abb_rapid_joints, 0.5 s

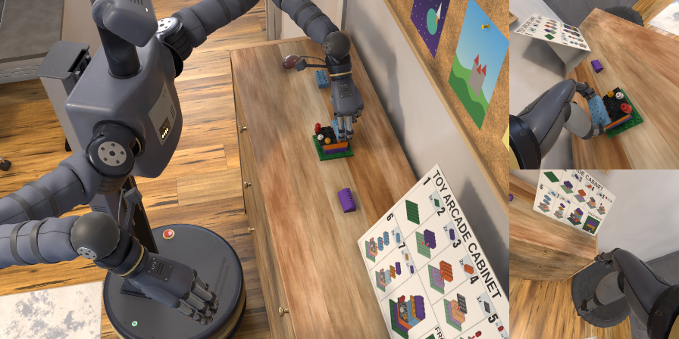R joints 60 119 -33 109 114 -75 2, 337 -509 277, 0 0 -100, 100 0 0, 96, tips 15 -12 123, 21 106 124, 4 106 125, -13 107 122, -28 104 102. L joints 104 51 -107 98 113 -47 -30, 555 164 75, 6 1 -100, -39 92 -2, 57, tips 14 -11 124, 23 -83 125, 6 -83 125, -10 -43 56, -22 -42 51. Torso joints 707. Base. Camera 606 -930 1187, -17 62 -77, 97 22 -4
T_ROB_R: MoveAbsJ [59.7,119.2,-33.0,109.4,113.5,-75.1,2.4], vmax, fine, tool0;
T_ROB_R: g_MoveTo 96.0;
T_ROB_R: Set_thumb [14.9,-12.0,123.1];
T_ROB_R: Set_index [21.1,105.6,124.2];
T_ROB_R: Set_middle [3.9,106.3,125.3];
T_ROB_R: Set_ring [-12.6,106.7,121.6];
T_ROB_R: Set_little [-28.2,104.4,102.2];
T_ROB_L: MoveAbsJ [104.3,51.2,-107.5,98.3,113.2,-46.9,-29.9], vmax, fine, tool0;
T_ROB_L: g_MoveTo 57.1;
T_ROB_L: Set_thumb [13.8,-10.9,124.2];
T_ROB_L: Set_index [23.5,-82.8,125.1];
T_ROB_L: Set_middle [6.1,-83.1,124.8];
T_ROB_L: Set_ring [-9.8,-42.9,55.9];
T_ROB_L: Set_little [-21.8,-41.5,50.8];
Set_torso [706.8];
Set_base [0.0,0.0,0.0];

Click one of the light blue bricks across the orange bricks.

T_ROB_L: MoveAbsJ [103.8,51.3,-107.8,98.9,112.4,-46.1,-29.4], vmax, fine, tool0;
T_ROB_L: g_MoveTo 42.2;
T_ROB_L: Set_thumb [17.1,-53.8,112.3];
T_ROB_L: Set_index [22.5,-61.7,121.5];
T_ROB_L: Set_middle [5.3,-61.7,119.3];
T_ROB_L: Set_ring [-9.9,-43.0,55.6];
T_ROB_L: Set_little [-21.2,-41.7,51.5];
